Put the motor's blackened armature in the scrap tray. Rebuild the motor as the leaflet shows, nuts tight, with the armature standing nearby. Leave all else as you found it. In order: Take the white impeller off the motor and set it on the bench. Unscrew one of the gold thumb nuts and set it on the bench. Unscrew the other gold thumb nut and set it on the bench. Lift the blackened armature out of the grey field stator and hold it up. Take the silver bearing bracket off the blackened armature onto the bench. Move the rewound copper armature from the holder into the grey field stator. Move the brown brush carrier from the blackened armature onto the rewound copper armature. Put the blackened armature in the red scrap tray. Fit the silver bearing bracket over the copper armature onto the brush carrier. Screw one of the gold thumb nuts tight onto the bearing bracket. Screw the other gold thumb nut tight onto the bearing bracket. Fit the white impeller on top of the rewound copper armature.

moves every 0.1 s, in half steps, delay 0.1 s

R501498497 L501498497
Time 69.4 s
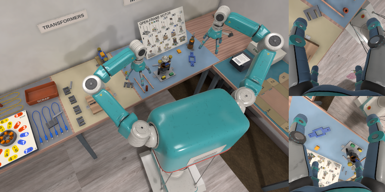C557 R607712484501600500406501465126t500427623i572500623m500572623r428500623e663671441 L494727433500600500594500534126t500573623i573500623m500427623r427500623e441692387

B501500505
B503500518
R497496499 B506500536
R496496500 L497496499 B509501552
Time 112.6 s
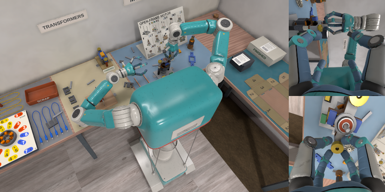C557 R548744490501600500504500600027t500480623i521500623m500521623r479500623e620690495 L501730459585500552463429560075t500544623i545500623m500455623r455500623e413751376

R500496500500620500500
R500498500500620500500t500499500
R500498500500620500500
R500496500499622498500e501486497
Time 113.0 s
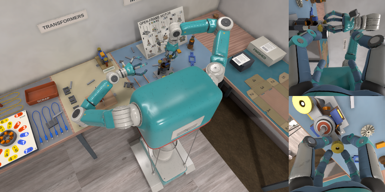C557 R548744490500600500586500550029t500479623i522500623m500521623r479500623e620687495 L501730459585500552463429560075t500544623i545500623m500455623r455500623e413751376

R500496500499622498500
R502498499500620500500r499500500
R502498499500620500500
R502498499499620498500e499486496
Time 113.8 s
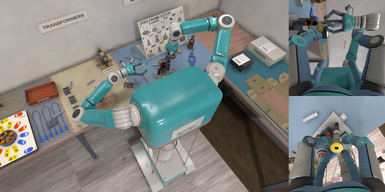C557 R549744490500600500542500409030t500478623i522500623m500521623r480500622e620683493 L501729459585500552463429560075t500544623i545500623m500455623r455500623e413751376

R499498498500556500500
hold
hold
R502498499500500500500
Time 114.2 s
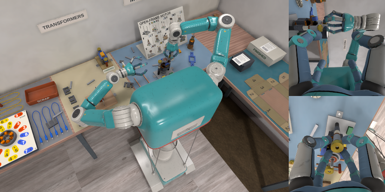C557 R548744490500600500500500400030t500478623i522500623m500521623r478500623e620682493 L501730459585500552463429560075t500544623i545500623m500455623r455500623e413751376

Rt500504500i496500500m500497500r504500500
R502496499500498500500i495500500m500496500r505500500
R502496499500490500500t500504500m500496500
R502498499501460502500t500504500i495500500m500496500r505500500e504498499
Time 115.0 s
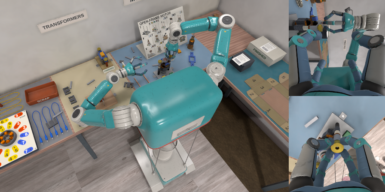C557 R548744490500600500546500411022t500484624i518500624m500519624r483500624e620683493 L501730459585500552463429560075t500544623i545500623m500455623r455500623e413751375

R501498497501380502500t500518488i471500481m500471481r528500482e501508502
R501496497501380502500m500473483
R499496496501380502500i473500482
R501496497503378501500t500517490
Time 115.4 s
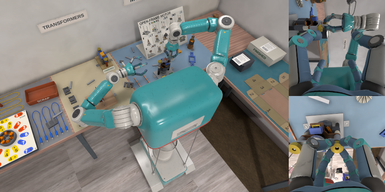C557 R548744490500600499600500490018t500485622i515500622m500517622r484500622e620686494 L501730459585500552463429560075t500544623i545500623m500455623r455500623e413751375

R501496497503380501500e498504501
R501496497500380500500
R501494497500378500500
R501496497501378502500
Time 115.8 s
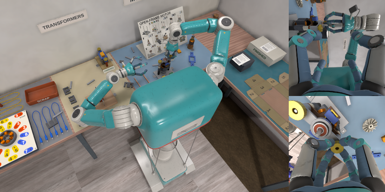C557 R548744490500600500578500563018t500485622i516500622m500517622r484500622e620687494 L501730459585500552463429560075t500544623i545500623m500455623r455500623e413751376

R501496497501380502500
R503496497503380501500e498506501
R502496499503380501500
R502496499500378500500
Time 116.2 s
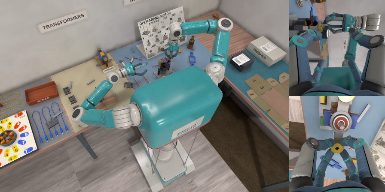C557 R549743490500600500489500599018t500485622i516500622m500517622r484500622e621690495 L501729459585500552463429560075t500544623i545500623m500455623r455500623e413751375

R502496499500378500500
R502496499501378502500e500504500
R502496499501382502500
R502496499503392501500
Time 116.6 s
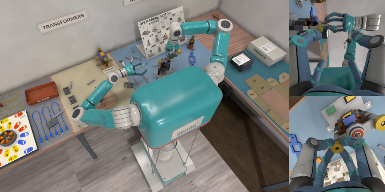C557 R549743490500600499422500563018t500485622i516500622m500517622r484500622e621692495 L501730459585500552463429560075t500544623i545500623m500455623r455500623e413751375

R500498500502410499500
R499498498500446500500
R501496497500480500500
hold
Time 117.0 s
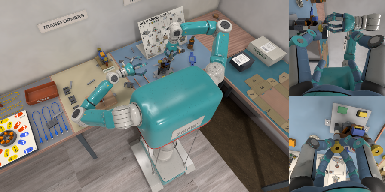C557 R549743490500600500400500505018t500485622i516500622m500517622r484500622e621693496 L501730459585500552463429560075t500544623i545500623m500455623r455500623e413751375

hold
R500488500
R502476499500504500500
R502466499500516500500
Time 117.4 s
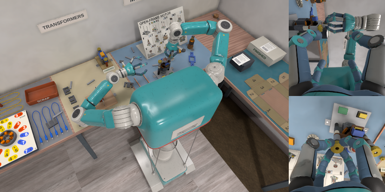C557 R549742490500600500400500503018t500485622i516500622m500517622r484500622e621693496 L501730459585500552463429560075t500544623i545500623m500455623r455500623e413751375

R505464502500532500500
R517466515500554500500
R531472529500570500500
R548484545500582500500e548484479
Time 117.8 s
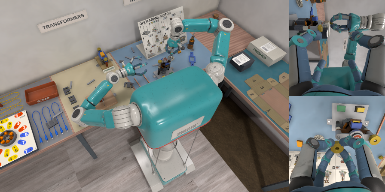C557 R550736492500600500404500526018t500485622i516500622m500517622r484500622e622690495 L501730459585500552463429560075t500544623i545500623m500455623r455500623e413751375

R559494556498590501500i473501482r526501484e554486474
R563496561498592501500
R564498563499592498500
R562504557499594498500
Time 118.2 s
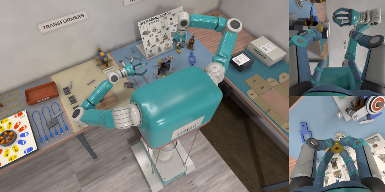C557 R562734503499600499439500579018t500485622i515500622m500517622r484500622e633687490 L501730459585500552463429560075t500544623i545500623m500455623r455500623e413751376

R555514551500594500500
R542530539500592500500
R528546527499590498500
R515564516499592498500e506514500
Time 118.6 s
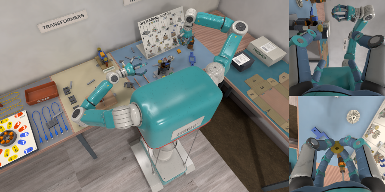C557 R573738514499600499503501600018t500485622i515500622m500517622r484500622e640688486 L501729459585500552463429560075t500544623i545500623m500455623r455500623e413751376

R505574507500590500500e501518504
R500570500500578500500e500518504
R499560498500562500500
R499546498500540500500
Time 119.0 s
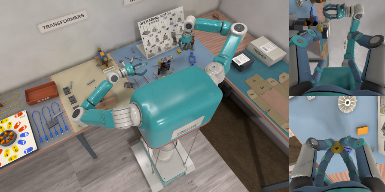C557 R575753516500600499562501579018t500485622i515500622m500517622r484500622e640692487 L501730459585500552463429560075t500544623i545500623m500455623r455500623e413751375

R501538497500520500500
R501552497502508499500
R499570498
R500570500
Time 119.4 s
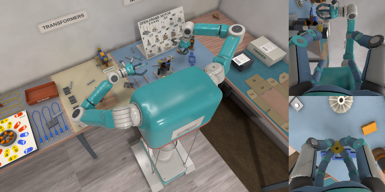C557 R575764516500600500576500565018t500485622i515500622m500517622r484500622e640696488 L501729459585500552463429560075t500544623i545500623m500455623r455500623e413751376

R500556500
R502540499i473501482r526501484
R501526497i473501482r526501484
R500512500i473501482r526501484
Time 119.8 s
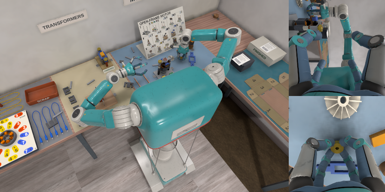C557 R575777516500600500576500565018t500485622i515500622m500517622r484500622e638702489 L501730459585500552463429560075t500544623i545500623m500455623r455500623e413751376

Ri473501482r526501484
R501498497i473501482r526501484
Ri473501482r526501484
Rt500513493i479501487m500479488r520501489
Rt500504498i492500497m500492497r507500497
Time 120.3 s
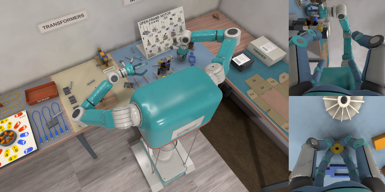C557 R575778516500600500576500565018t500485622i515500622m500517622r484500622e638703489 L501730459585500552463429560075t500544623i545500623m500455623r455500623e413751376

R502494499t500499500i501500500m500501500r499500500
R502482499t500498500i502500500m500502500r498500500
R500466500t500497500i503500500m500503500r497500500
R499434498
R499404498500502500500
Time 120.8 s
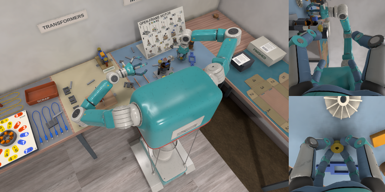C557 R575775516500600500576500565023t500482622i518500623m500519623r481500623e639701489 L501730459585500552463429560075t500544623i545500623m500455623r455500623e413751376

R502382499498516501500t500498500i503500500m500501500r498500500e506452489
R499374498498534501500t500498500m500501500e504448488
R489374489500554500500t500497500m500502500r498500500e496450491
R473388476499566498500t500498501
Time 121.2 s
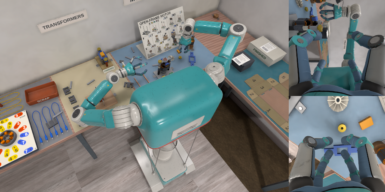C557 R575752516500600500584500555027t500480622i521500623m500521623r479500623e640691487 L501729459585500552463429560075t500544623i545500623m500455623r455500623e414751375

R448418456497572499500i501500500
R425452435498572501500
R409478422500570500500
R403492418499568498500
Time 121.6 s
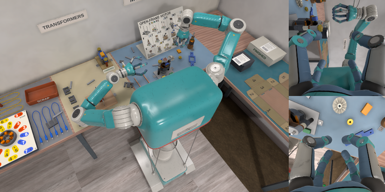C557 R564735508500600500600500507031t500478623i522500623m500522623r478500623e634685488 L501730459585500552463429560075t500544623i545500623m500455623r455500623e413751376

R399498415497568499500e410480528
R402498416498566501500
R408500421500564500500
R420508431500560500500
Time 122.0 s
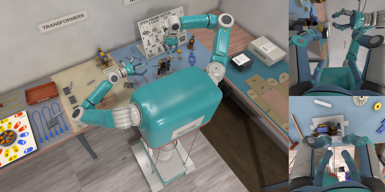C557 R543734490500600500591500459031t500478623i522500623m500522623r478500623e615681494 L501729459585500552463429560075t500544623i545500623m500455623r455500623e413751376

R444526451500554500500
R467542472500544500500
R488544487500526500500
R496532495
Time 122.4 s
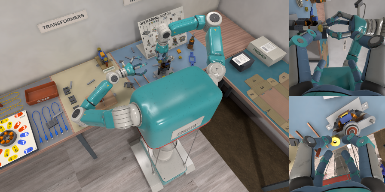C557 R530739480500600500569500428031t500478623i522500623m500522623r478500623e600681496 L501730459585500552463429560075t500544623i545500623m500455623r455500623e413751376

R499516498
hold
hold
hold
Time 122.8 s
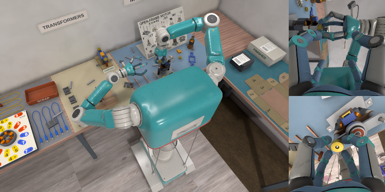C557 R530744479500600500567500425031t500478623i522500623m500522623r478500623e599683496 L501730459585500552463429560075t500544623i545500623m500455623r455500623e413751376

hold
R504498499i501500501
hold
R502500499i502500501
hold
R502498499
R502498499498502501500
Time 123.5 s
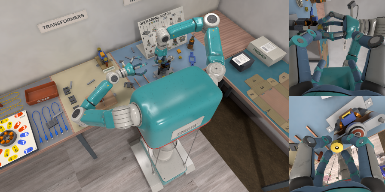C557 R530744479500600500567500425031t500478623i521500623m500522623r478500623e599683497 L501730459585500552463429560075t500544623i545500623m500455623r455500623e413751376

Rt500504500i497500500m500497500r503500500
R504498499500500500500t500505500i495500500m500496500r504500500
R504498499500498500500t500505500i495500500m500496500
R502496499501494502500t500505500i495500500m500496500r504500500
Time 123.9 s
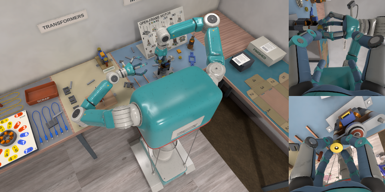C557 R530744479500600499567499425025t500481623i518500623m500520623r480500623e599683497 L501730459585500552463429560075t500544623i545500623m500455623r455500623e413751376

R499496498501486502500t500500499i495500500m500496500r499500500
R501498497500458500500t500500499i494500499m500496500
R501498497500428500500t500505498i494500497m500495498r506500498
R499496498501404502500t500513495i486500492m500488494r515500494e501508502
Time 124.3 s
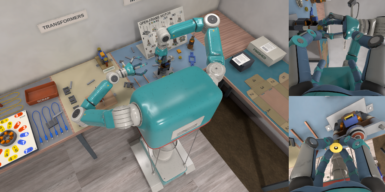C557 R530744479500600499581499442022t500481623i515500624m500517623r480500623e600684497 L501730459585500552463429560075t500544623i545500623m500455623r455500623e413751376

R499496496501390502500t500518492i479500487m500481489r523500489
R499496496501384502500t500516492r520500489
R500496496501382502500t500516491i478500487m500481489r521500489
R502496495501382502500t500518490i476500485m500478487r523500487
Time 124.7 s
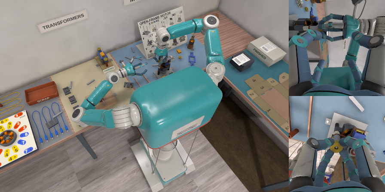C557 R530744479500600499598501518018t500484623i515500623m500516622r483500623e600687497 L501730459585500552463429560075t500544623i545500623m500455623r455500623e413751376

R501496493501382502500t500520488i473500482m500476484r525500484e499512503
R501496493500382500500t500521488i472499481m500475484r526500484
R504496494502382499500
R504496494501382502500t500520488m500475483e501512502
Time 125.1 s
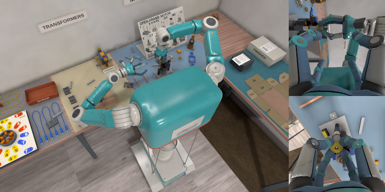C557 R530744479500600499550501587018t500484623i515500623m500516622r483500622e599690498 L501730459585500552463429560075t500544623i545500623m500455623r455500623e413751376

R504496494501382502500
R506496493500382500500
R507496495502382499500
R507496495500382500500e503506501
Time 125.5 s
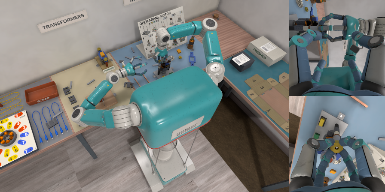C557 R530744479500600499467500594018t500485623i515500623m500516622r484500622e599693499 L500730459585500552463429560075t500544623i545500623m500455623r455500623e413751376

R507496497501382502500
R507496497501384502500
R507496497502384499500
R506496498502392499500
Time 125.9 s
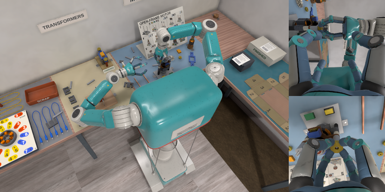C557 R530744479499600499407499536018t500485623i515500623m500516622r483500622e600695499 L501730459585500552463429560075t500544623i545500623m500455623r455500623e413751376

R506496500502410499500
R506496500500446500500
hold
R506496498500498500500
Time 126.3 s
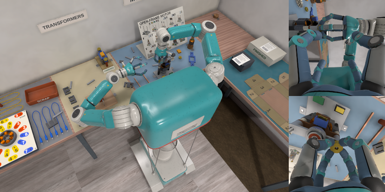C557 R530744479500600499401499484018t500485623i514500623m500516622r483500622e599698499 L500730459585500552463429560075t500544623i545500623m500455623r455500623e413751376

hold
R502496499500500500500
hold
hold
hold
